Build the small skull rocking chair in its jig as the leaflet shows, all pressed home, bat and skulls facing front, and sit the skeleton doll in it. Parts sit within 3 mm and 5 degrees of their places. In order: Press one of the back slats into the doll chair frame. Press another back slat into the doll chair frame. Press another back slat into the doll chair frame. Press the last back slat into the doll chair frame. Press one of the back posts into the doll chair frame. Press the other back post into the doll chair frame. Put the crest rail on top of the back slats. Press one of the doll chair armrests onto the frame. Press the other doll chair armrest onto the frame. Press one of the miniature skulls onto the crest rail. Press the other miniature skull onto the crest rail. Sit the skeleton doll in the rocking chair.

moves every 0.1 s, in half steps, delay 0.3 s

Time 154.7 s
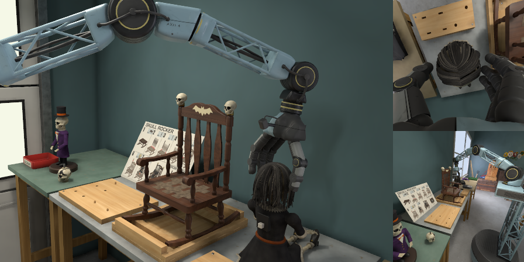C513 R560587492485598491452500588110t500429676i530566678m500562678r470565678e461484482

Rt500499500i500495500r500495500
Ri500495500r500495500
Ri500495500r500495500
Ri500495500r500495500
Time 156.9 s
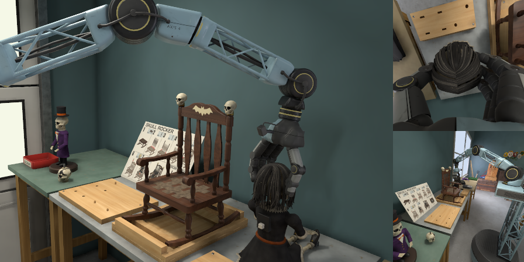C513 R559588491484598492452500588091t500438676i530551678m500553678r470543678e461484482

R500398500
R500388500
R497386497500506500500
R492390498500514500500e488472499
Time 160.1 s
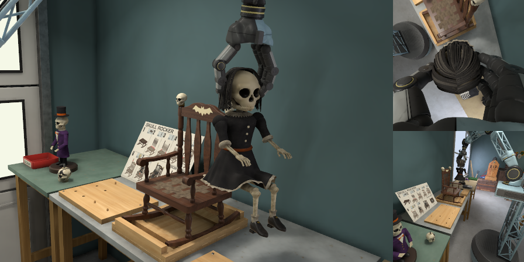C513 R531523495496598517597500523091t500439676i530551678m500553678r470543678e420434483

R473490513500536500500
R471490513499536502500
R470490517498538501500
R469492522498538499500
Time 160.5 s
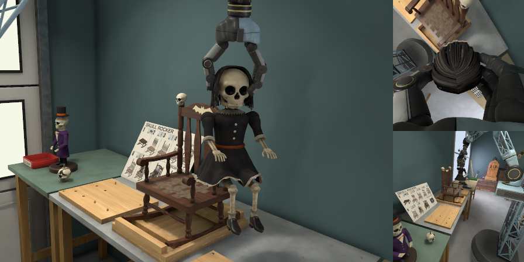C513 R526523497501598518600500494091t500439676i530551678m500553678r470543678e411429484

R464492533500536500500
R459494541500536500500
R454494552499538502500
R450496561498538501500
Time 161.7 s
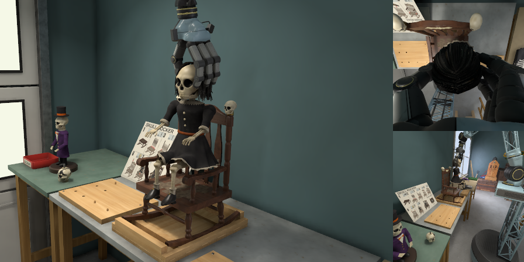C513 R496522534514598511561500421091t500439676i530551678m500553678r470543678e381420495

R486496519499508502500
hold
hold
hold
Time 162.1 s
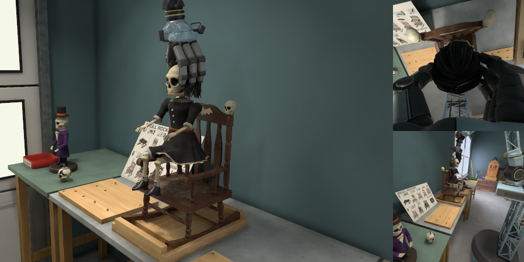C513 R490522544515598509550500413091t500439676i530551678m500553678r470543678e376419497

hold
R502512499
R507530498
R509548498
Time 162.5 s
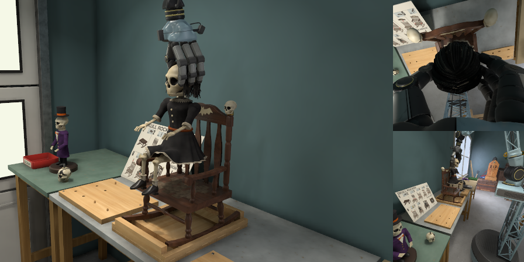C513 R490522543515598509550500413091t500439676i530551678m500553678r470543678e377419497

R506556500502500501500
R501562498
R501562498
R498556499
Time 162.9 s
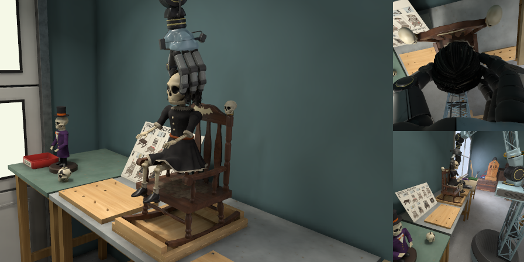C513 R492532543515598509550501413091t500439676i530551678m500553678r470543678e380422501

R498544501
R499530498
R501518498
R500514500
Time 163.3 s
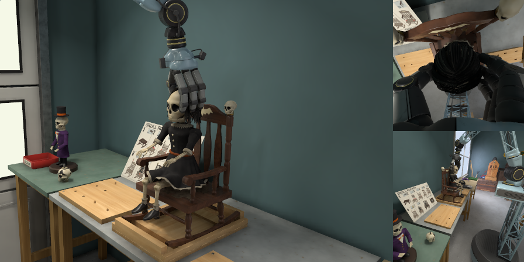C513 R492545543515598510550501413091t500439676i530551678m500553678r470543678e383424505

R498512499
R498506499
hold
hold
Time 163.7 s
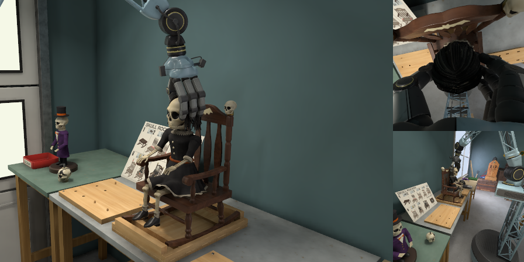C513 R492550543515598510550501413091t500439676i530551678m500553678r470543678e385425506

R500502500t500517500i500487499m500493500r500492499
R501500498t500499500i500499500m500499500r500499500
Ri500501500m500501500r500501500
hold
Rt500501500i500501500m500501500r500501500
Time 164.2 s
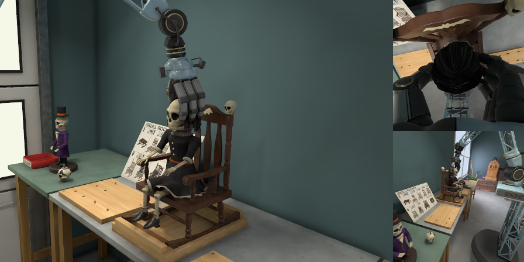C513 R492550543515598509550501413092t500438676i530551678m500553678r470544678e385425506

Rt500500501i500501500m500502500r500502500
Rt500496500i500505500m500506500r500506500
Rt500493500i500512500m500510500r500514500
Rt500489500i500513500m500512500r500518500
Rt500490500i500513500m500511500r500519500
Rt500491500i500510500m500510500r500516500
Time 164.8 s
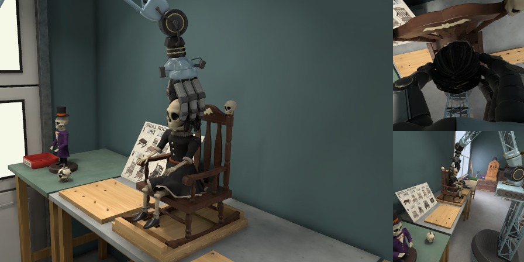C513 R492550543515598510550501413101t500434676i530555678m500558678r470548678e385425506

Rt500495500i500507500m500506500
Rt500499500
Rt500501500
Rt500502500
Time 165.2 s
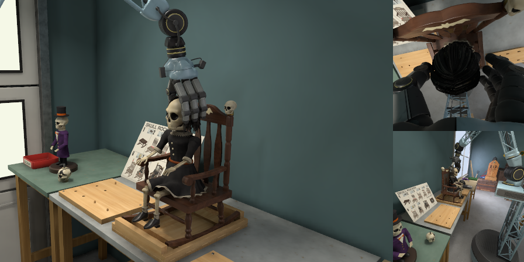C513 R492550543515598510550501413125t500423676i530571678m500571678r470570678e385425506

hold
Rt500501500
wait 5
R498492499
R496480499
R495464496
R493448494
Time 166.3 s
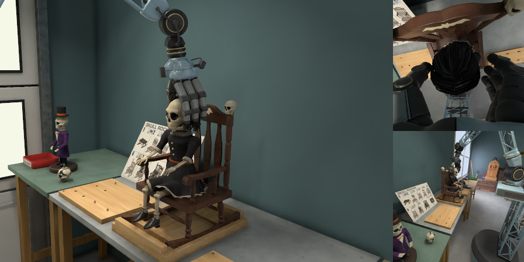C513 R492549543515598510550501413125t500425676i530573678m500573678r470573678e385425506

R491438493
R491434493
R491432495
R493428496
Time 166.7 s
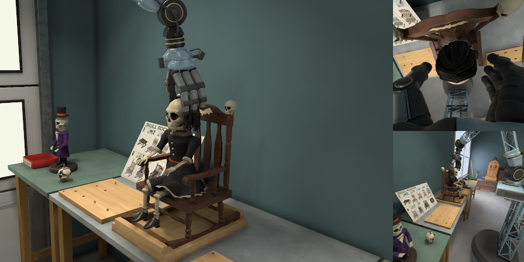C513 R491539542515598510550501413125t500425676i530573678m500573678r470573678e381422501

R497432495
R499448498e486494490
R500470500
R499486502
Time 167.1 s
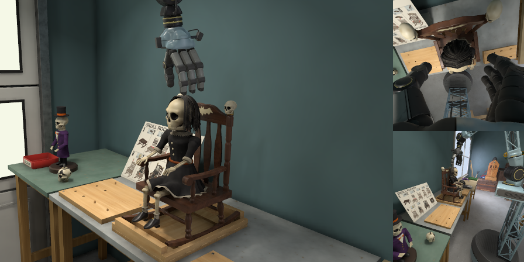C513 R489524541515598510550501413125t500425676i530573678m500573678r470573678e376418495

hold
hold
hold
hold
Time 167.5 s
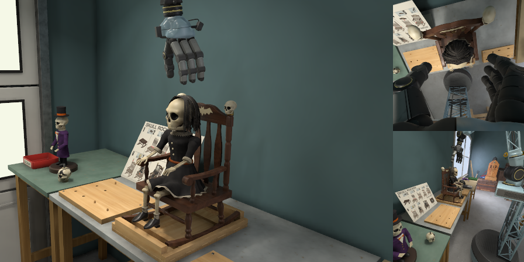C513 R489519541515598510550501413125t500425676i530573678m500573678r470573678e375418495

hold
hold
hold
hold
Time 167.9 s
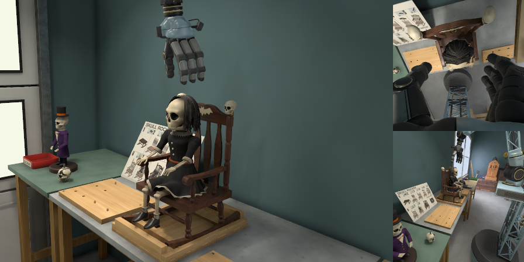C513 R489520541515598510550501413125t500425676i530573678m500573678r470573678e375418495

hold
hold
hold
hold
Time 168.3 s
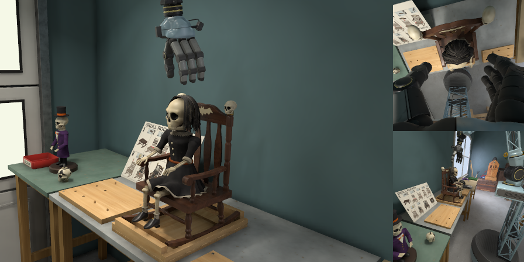C513 R489520541515598510550501413125t500425676i530573678m500573678r470573678e375418495

done
